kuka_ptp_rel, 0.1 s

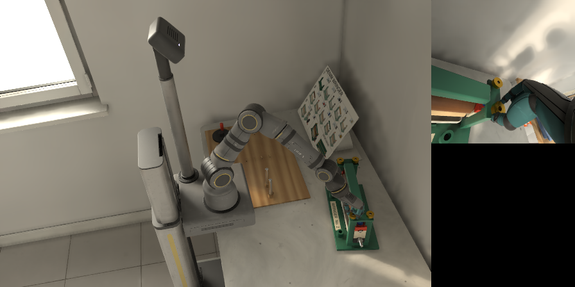R joints -14 29 -43 105 17 18 10, 516 -213 936, 0 -1 -100, 73 -69 1, 10, tips 13 24 104, 13 55 105, 6 38 53. Torso joints 540. Base. Camera 38 -1185 2283, 2 74 -67, 98 -13 -12

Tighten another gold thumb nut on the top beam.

PTP_REL {A1 -0.03, A2 -0.07, A3 -0.05, A4 0.01, A5 -0.03, A6 0.05, A7 -0.01}
GRIP(0.0)
SET_thumb({thumb_x -8.4, thumb_y -30.0, thumb_z 20.6})
SET_index({index_x -7.6, index_y 27.8, index_z 20.4})
